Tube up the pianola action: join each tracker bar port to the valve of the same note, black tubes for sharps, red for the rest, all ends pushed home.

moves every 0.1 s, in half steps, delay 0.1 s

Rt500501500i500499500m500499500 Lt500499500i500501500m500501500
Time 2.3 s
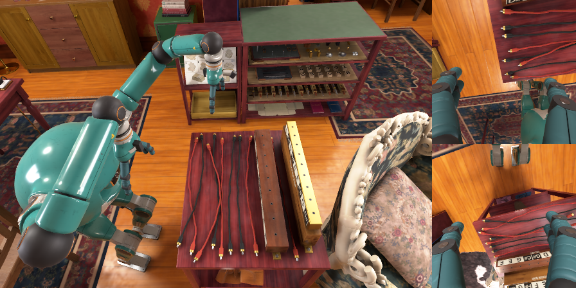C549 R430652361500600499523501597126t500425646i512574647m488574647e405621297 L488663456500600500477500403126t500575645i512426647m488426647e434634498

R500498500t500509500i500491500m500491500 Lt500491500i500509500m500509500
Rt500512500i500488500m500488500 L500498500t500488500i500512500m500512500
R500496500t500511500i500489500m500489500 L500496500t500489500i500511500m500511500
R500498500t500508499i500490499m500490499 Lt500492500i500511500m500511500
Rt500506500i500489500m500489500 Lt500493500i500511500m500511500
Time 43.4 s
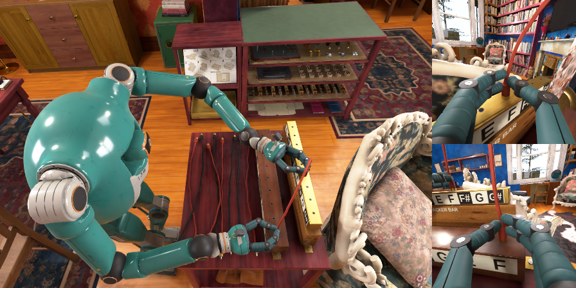C549 R532697330598502519519502402001t500488645i512503645m488509646e402712309 L562675376575495434434498425002t500513645i512496647m488492646e472661471

hold
Ri500485493m500485493 Li500517491m500515493
R501504498t500515493i500492496m500490496 L502504499t500485493i500510494m500509495
R499502498t500503498i500505499m500501499 L500502500t500497498i500496498m500499499
R493502496t500494500i500514501m500508501 L495502506t500505500i500487500m500491501
R486502494498500501500t500493500i500515501m500509501 L489502512t500506501i500486500m500491501
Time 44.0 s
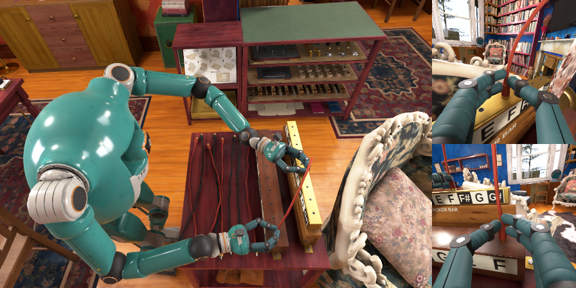C549 R532696330598502519519502402003t500487645i512505646m488509646e402712309 L562675376575495434434498425003t500513645i512495646m488491646e472661471

R475498493493496504500t500493500m500508501 L479502521504506501500t500506501m500492501e495486533
R465492494488490510500t500497500i500505500m500504500e480484439 L467498530509512502500i500495500m500496500
R458488491480482516500i500501500m500501500e483468405 L459494539513520502500t500501500m500499500
R457484489473478520500t500501500e493452390 L453494539518526503500
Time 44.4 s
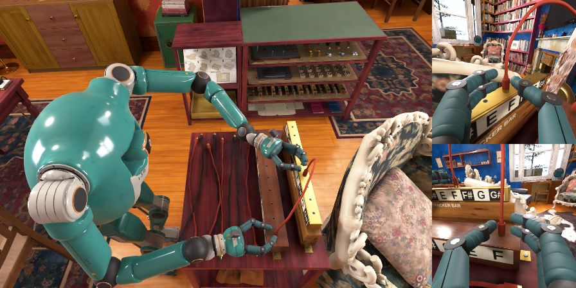C549 R527696328597507522522498403021t500480645i512518646m488518647e398711303 L557675381572498431431500428020t500520646i512482646m488482647e471658478

R463488494475478520500 L458498533518526503500
R472490496478482517500 L469500530515522502500
R477494494479484514500 L476504532513518502500e450588508
R477490494479482514500 L472496531513520502500e466546512
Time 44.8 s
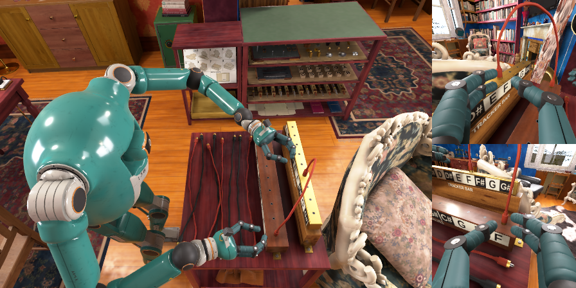C549 R518694327591525533538484409020t500481645i512518646m488518647e398701282 L548674388559509420419507442021t500520645i512482646m488482647e463665488

R469484494473476520500 L462492534518528503500
R463484494466472527500 L452496543522534504500
R463484496464470527500 L447496549528534504500
R466492499464470527500 L446504551533530505500
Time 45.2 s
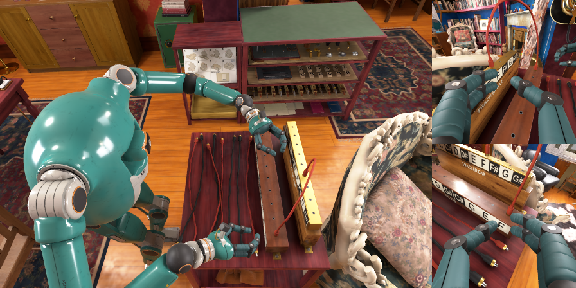C549 R511691325579546540555473421020t500481645i512518646m488518647e402684265 L540674396542522412409512459021t500520645i512482646m488482647e457669493

R475498499466472527500 L449516554540522507500
R482506501469474523500 L450528556546518507500
R487510506471476523500 L449534561550512508500
R490514509471478523500 L447540561555508509500
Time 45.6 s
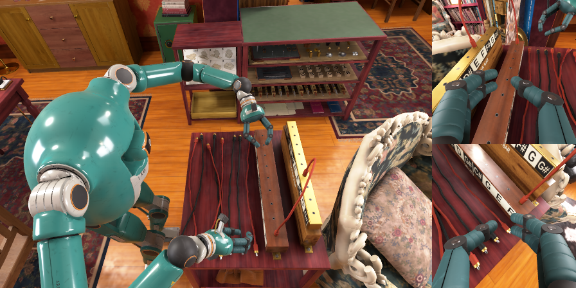C549 R504691325560570539575468443020t500481645i512518646m488518647e412666256 L528677408525549416403517480021t500520645i512482646m488482647e455657502

R493516510473478520500 L449542563557508509500
R494518508473478520500 L449542561556508507500
R494518508473478520500 L448542559556508507500
R495516510473478520500 L450542558557508509500
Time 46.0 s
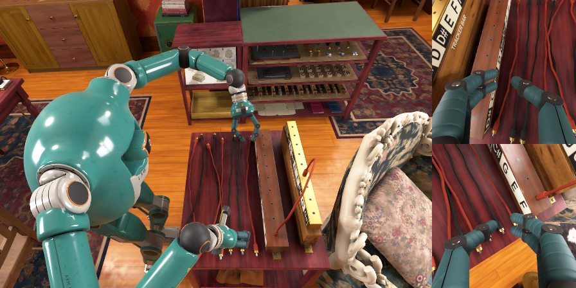C549 R502695326541585531588471463020t500481645i512518646m488518647e424660258 L516687422518580442402517493021t500520645i512482646m488482647e453644508

R495520510473478520500 L455544559555506509500
R498522509473478520500 L462546555552506508500e514480490
R505528511473478520500 L480548547546506507500
R515534508473478520500 L501548539537504506500
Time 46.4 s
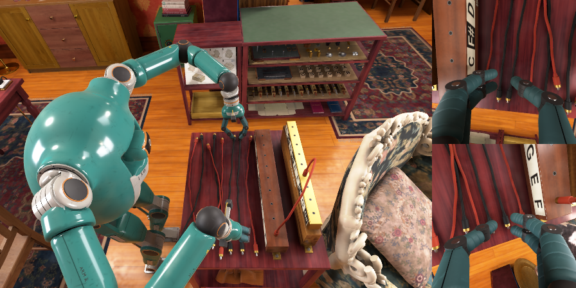C549 R501699327523596518597480484020t500481645i512518646m488518647e437658264 L506697436511597478401512503021t500520645i512482646m488482647e455639507

R521540506476482517500 L519548530526504505500
R523536506481486514500 L530542523518502505500
R518528503486488510500 L527530513509500504500
R513518500491492505500 L519518507504500501500
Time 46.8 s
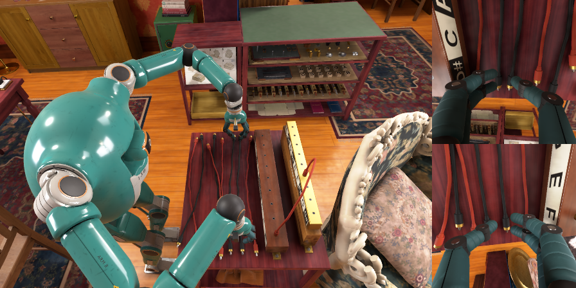C549 R504707328509600503600491500020t500481645i512518646m488518647e448659273 L509707443506600499400506508021t500520645i512482646m488482647e460641501

R506508500 L509508502
R502504501498500501500 L502504499
hold
R500500500
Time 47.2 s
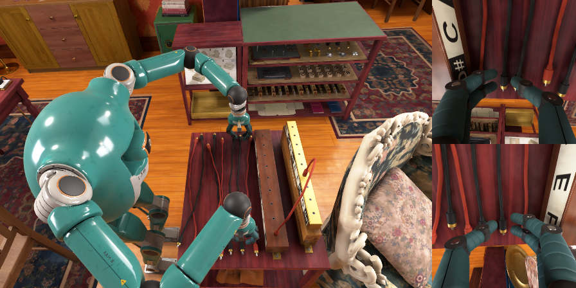C549 R506709328506600498600494504020t500481645i512518646m488518647e451659276 L512709444506600501400506508021t500520645i512482646m488482647e461642500

R500502500 L500502500i500499500
R498508501 L502508499t500496499i500502500m500503499
R499516502 L505516496t500498500m500502500
R501518504 L505522496t500495498i500503499m500504499
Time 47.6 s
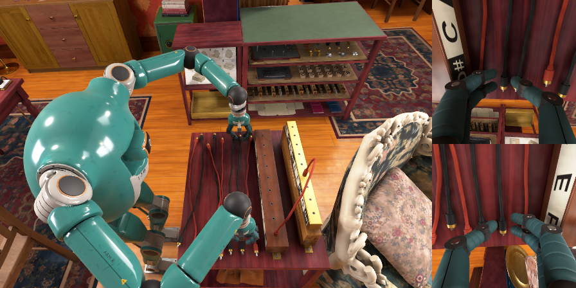C549 R506710328506600498600494504020t500481645i512518646m488518647e451660276 L512710444506600501400506508020t500519645i512482646m488482646e461643500

R501518504500498500500 L506522498500502500500t500501500i500499500m500499500
R501516502 L506518500t500501501i500500501m500499501
R500514500 L506512498i500500501m500499501
R500514500 L504508499
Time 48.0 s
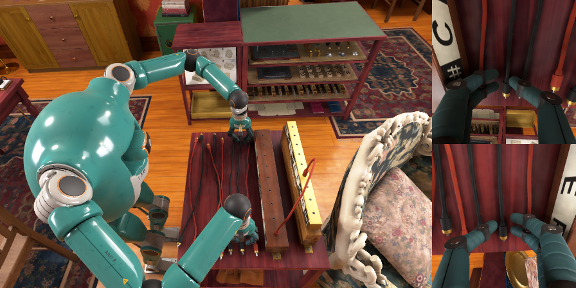C549 R506714329506600498600494505020t500481645i512518646m488518647e451661277 L513715444506600501401505509017t500517645i512483646m488484646e462645498

R500512500 L502508499
hold
hold
hold
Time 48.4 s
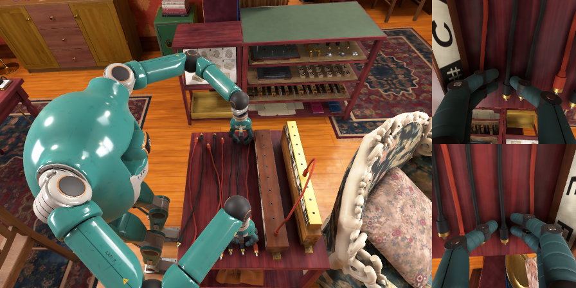C549 R506716329506600498600494505020t500481645i512518646m488518647e450662277 L514715443505600501401505509017t500518646i512484647m488484647e462646498

R500502500500498500500m500499500 L502506499500502500500t500499500i500501500m500501500
R500500500500486500500t500504501i500495500m500495500 L500502500500514500500t500495500i500505500m500506500
R502500499500474500500 L496500499500524500500
R501502498499480498500t500504500i500495500m500495500 L498502501499520498500t500495500i500505500m500506500
R501504498t500505500i500495500m500495500 L500504500t500495500i500505500m500506500
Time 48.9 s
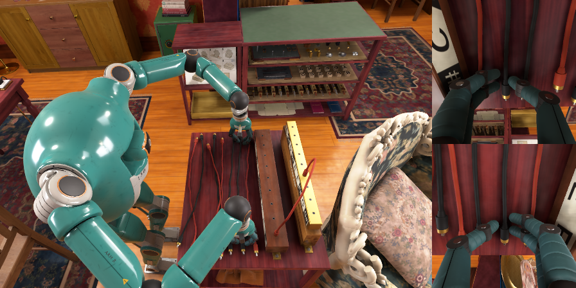C549 R506716329506600499599495515014t500484646i512515647m488515647e450662277 L513715443505600501402505518010t500514646i512487647m488487647e462646498

R500504500500498500500t500505500i500495500m500495500 L500504500t500500499i500505500m500501500
R502504499t500504500i500495500m500495500 Li500505500
Rt500499500i500495500m500500499 Li500506500
Ri500494500m500500499 Li500506499m500501499
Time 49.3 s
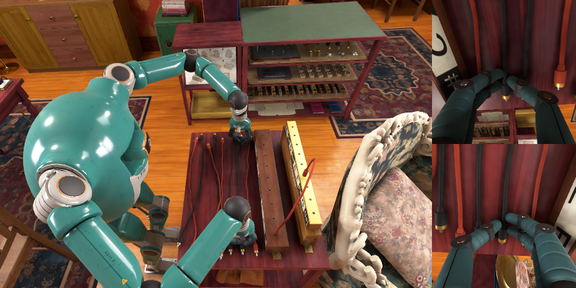C549 R506716329506600499598494518007t500487646i512511647m488512647e450662276 L513715443506600500403506522006t500513645i512491647m488489648e462646498

Ri500494500 Lt500501500i500506499
Ri500494499 Li500502499m500502499
Ri500493499 Lt500492497i500507496m500508497
Rt500508497i500492496m500494498 Lt500484493i500513493m500514494
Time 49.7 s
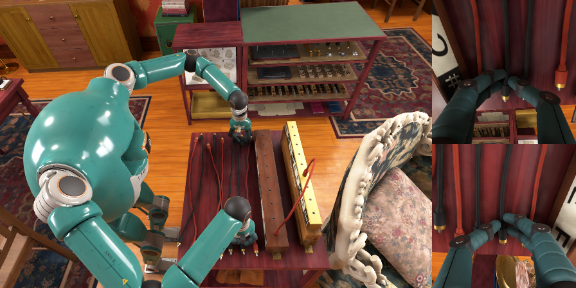C549 R506716329506600499598494518006t500486645i512506648m488512647e450662276 L514715443506600500403506522006t500515645i512494647m488489647e462646498

Rt500516493i500487493m500488495 Lt500479490i500517491m500517492
Rt500523489i500482490m500483493
Rm500484493
R500500500502500501500 L501500502498500501500
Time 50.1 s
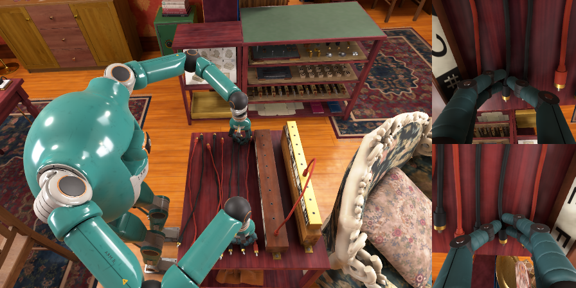C549 R506716329506600499598494518002t500488645i512505647m488510646e450662276 L513716443506600500403506522002t500513644i512495646m488492646e462646498

R500494500509500502500 L500492500492500500500
R502482501519500501500 L499482498482498501500
R503468503531502499500 L499470498468498499500t500485493i500514493m500513494
R504460507542504500500 L501462498458496498500t500491496i500509496m500508497e461486545
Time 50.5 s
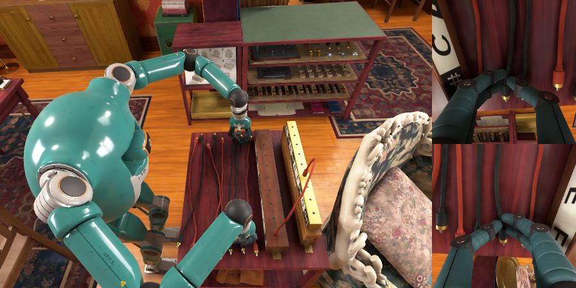C549 R506714329505600507598494518002t500488645i512505647m488510646e449662275 L513714443506600493402507521002t500513644i512495646m488492646e460645501

R507458510550504500500 L502458499451494496500t500491497
R512458513554504499500 L502458501444494493500t500492497i500508497m500507497
R515458516556506498500 L503460503443492491500
R518460520555508496500 L506466505443488490500t500489496i500509496m500509496
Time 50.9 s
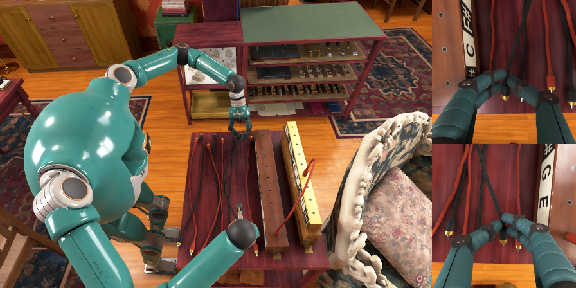C549 R508705333506591541599488511001t500489645i512504647m488510646e442663269 L514705442510591459402516514003t500514645i512495647m488491646e450644511

R522462527555510495500 L506470505445484489500t500491497i500508497m500508497
R529460535553514495500 L506476507449480488500t500489495i500509495m500509496
R536460546548520494500 L508480506450474487500t500491496i500508496m500508497
R540458553546522495500 L510484505452470487500
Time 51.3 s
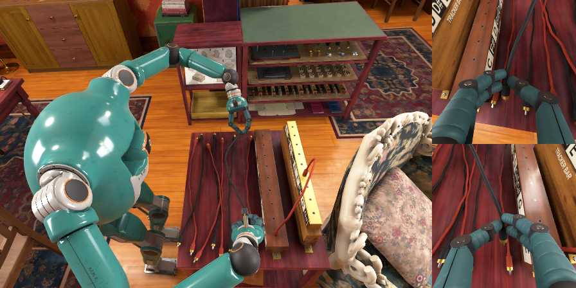C549 R513695340513567573598483498001t500489645i512504647m488510646e437671270 L515697442523566429404526494003t500514645i512496647m488491646e437648518

R541458557546522493500 L509488504454468486500t500489495i500510495m500510496
R544456558544524493500 L510488505456466486500t500490496i500509496m500509496
R543456561542526494500 L509488504459462487500t500488495i500511495m500511496
R543454562538530493500 L509488504461458488500t500485494i500512494m500512495
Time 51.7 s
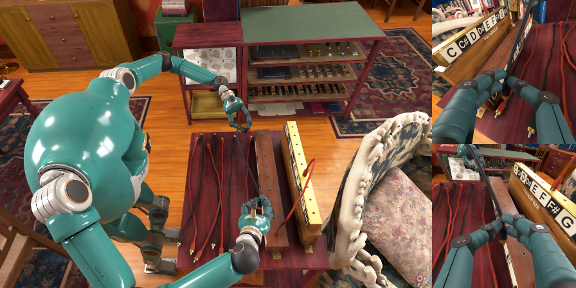C549 R522686351528542587596482478001t500489645i512504647m488510646e437681277 L517694443544540419411529466003t500514645i512496647m488491647e424660521

R546454564532532495500 L509486504466454491500t500483492i500514493m500514494
R546452566529534498500 L509486504471452492500
R549452567527536498500 L511486501475450493500t500490496i500509496m500509496
R549456569524536497500 L514486498476450497500t500491497i500508497m500508497e493530483
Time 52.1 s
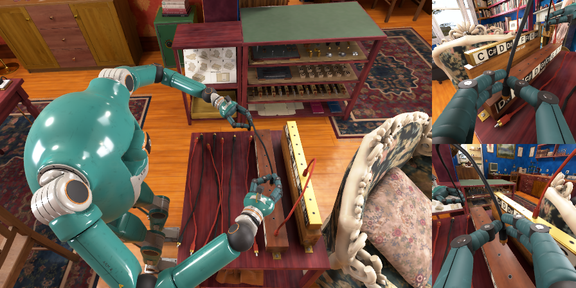C549 R533674366551515585586489450001t500489645i512504647m488510646e438688287 L521689444574512434433520429002t500513645i512496647m488492647e413673518

R554464570522532498500 L519490494479454498500i500508496e507536475
R560478570518528499500 L526500495483460499500e517544466
R568498568515524500500 L533508492487466498500t500490496i500509496e526546459
R568514563511520501500i500483491 L535514490489474499500e529544456
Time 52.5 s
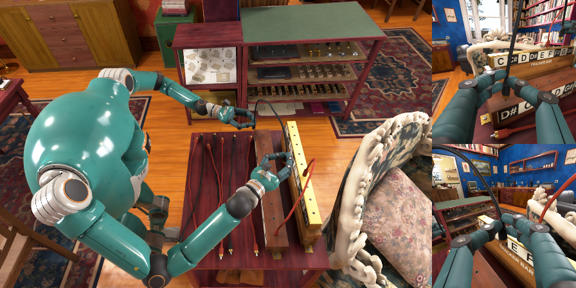C549 R546666381570500571571498430001t500489645i512504647m488510646e445692304 L525687444592501461461508408003t500514645i512496647m488491647e413681513

R559522554505514503500 L534516488494482500500e528536461
R545522539501508502500 L531516491498488501500e524526468
R530516523500504500500 L523510493498494501500e517516478
R516510512500504500500 L513506496e509508487
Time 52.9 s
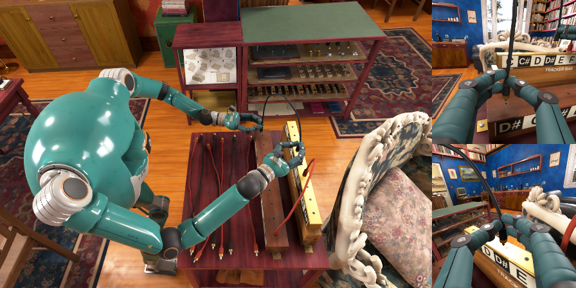C549 R558668392577497564564503423001t500489645i512504647m488510646e450692321 L532690443597499475475504403003t500514645i512496647m488491647e419689505

R506506505 L506504498
hold
hold
hold
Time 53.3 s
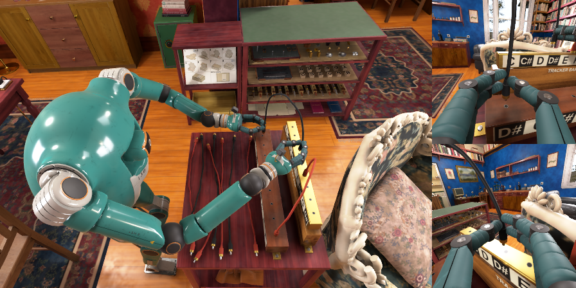C549 R561670394578497562562503422001t500489645i512504647m488510646e451691324 L534691442597499477477503403003t500514645i512496647m488491647e420690503

R499504498 L498504501501498502500
R499510496498500499500 L498510501499498504500
R498514494 L500514500497500505500
R499514496498500499500 L502514499497500505500
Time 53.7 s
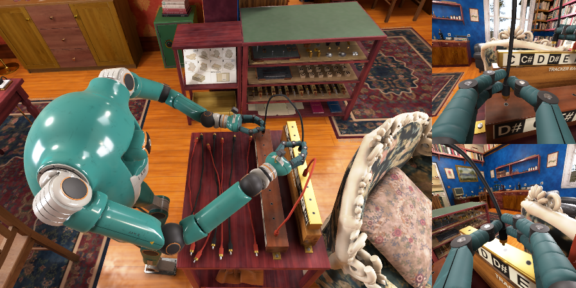C549 R561671394578497562562502422001t500489645i512504647m488510646e451691323 L534692442597500477477502403003t500514645i512496647m488491647e420690503

R502512499 L503514497
R502508501 L506510498
R503506503 L504510499
R502506501 Lt500488495i500511495m500511496
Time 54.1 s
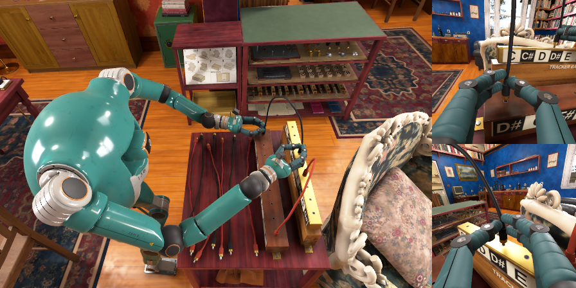C549 R561673393578497562562501422001t500489645i512504647m488510646e451691322 L535694442597502477477500403003t500514645i512496647m488491647e421690502

L500510500t500486494i500513494m500512495
Lt500483492i500514493m500514494
Lt500481491i500516492m500516493
Lt500479490i500517491m500517492
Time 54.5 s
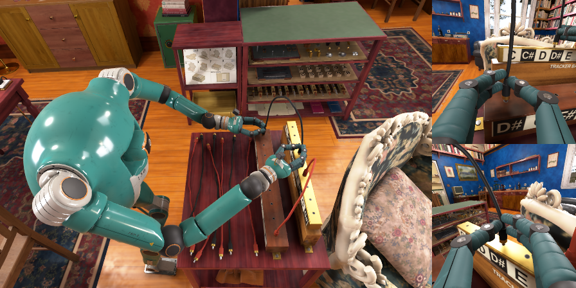C549 R561674394578497562562501422001t500489645i512504647m488510646e451691322 L535695442597502477477501403002t500513645i512496647m488492647e420691502

Lt500479489i500518490m500518491
R502504501
R502508501 L500508500t500479489
R502512501 L500512500
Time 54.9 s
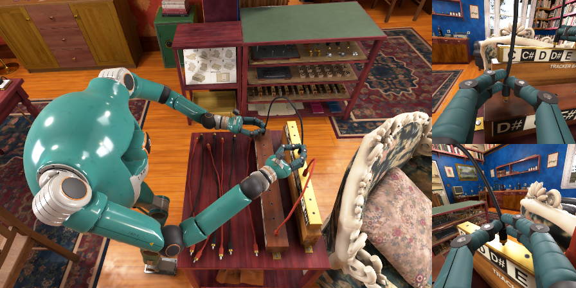C549 R561674394578497562562501422001t500489645i512504647m488510646e451691322 L535695442597502477477501403002t500513645i512496647m488492647e420691502

R502516499 L498518501
R502518499 L498524501
R502526499 L501530502
R504532499 L501536502
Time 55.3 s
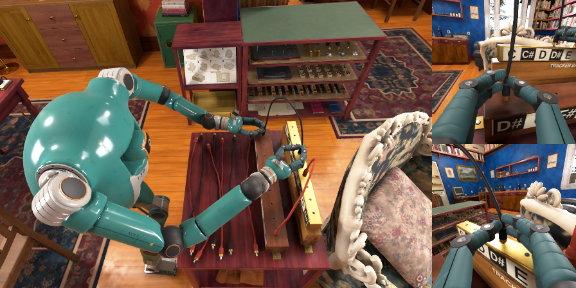C549 R561675394578496562562501422001t500489645i512504647m488510646e451690321 L535695442597501477477501403002t500513645i512496647m488492647e420692501

R506534500 L501540504
R508530498 L503538503
R505530496 L502536506
hold
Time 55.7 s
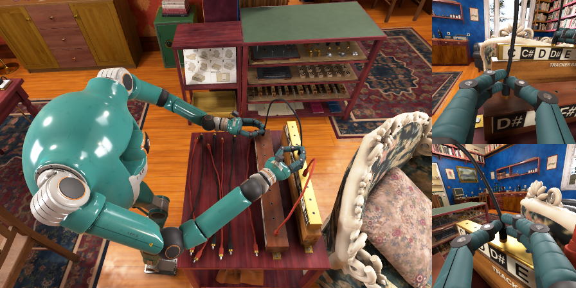C549 R561676394578495562562501422001t500488645i512504647m488510646e452689319 L534696442597499477477501403002t500513645i512496647m488492647e418694499

hold
R506524498 L506528505
R506512498 L505518503
R506504498 L505508503
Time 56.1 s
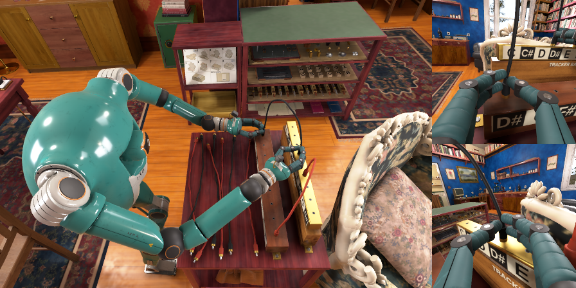C549 R561676394578495562562501422001t500488645i512503646m488510646e452690320 L534697442597499477477501403002t500513645i512496647m488492647e418694499

R504496499 L505502503
R504496499 L505500503
R504500499 L504506501501500502500
R502504499 L504510501
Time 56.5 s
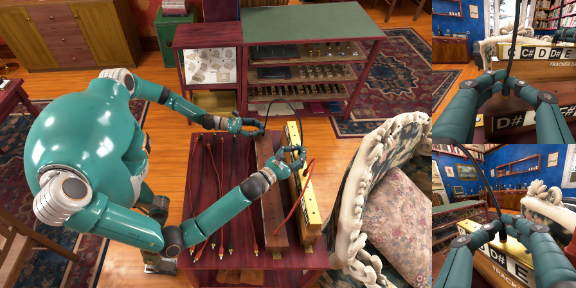C549 R561676394578497562562501422001t500488645i512503646m488510646e451691321 L534696442597502477477500403002t500513645i512496647m488492647e420692502

hold
hold
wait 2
R502502499t500519490i500485492m500486493 L504510501
Rt500510495i500496496m500494497 L506514498
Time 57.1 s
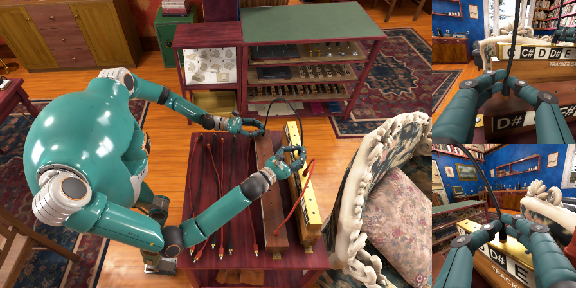C549 R561676394578497562562501422001t500488645i512503646m488509646e451691321 L534696442597501477477500403002t500513645i512496647m488492647e419692501

Rt500498499i500509499m500504499 L506520498
R502502499t500493500i500514500m500508500 L504526501
Rt500492501i500514501m500508501 L506532500
Ri500509501 L507536502
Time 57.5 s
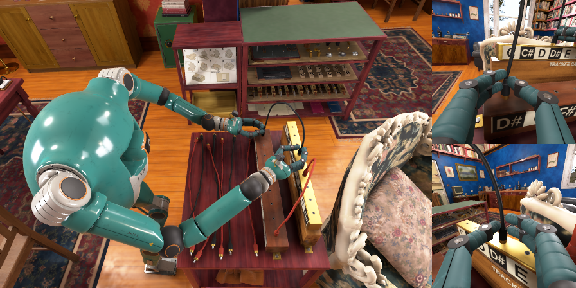C549 R561675393578497562562501422012t500484645i512513646m488514646e451691321 L535696442597500477477501403002t500513645i512496647m488491647e419692500

Rt500498501i500503501 L505536503
Rm500501500 L501536504
L504536505
L506536505
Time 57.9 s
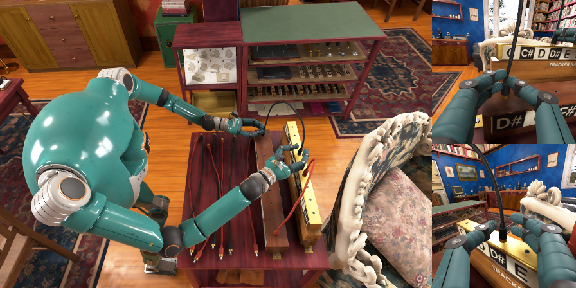C549 R561676393578497562562501422021t500481646i512518647m488518647e451691321 L534697442597499477477501403002t500513645i512496647m488491647e418693499

L505536503
L504536499
L504536501
L505536503
hold
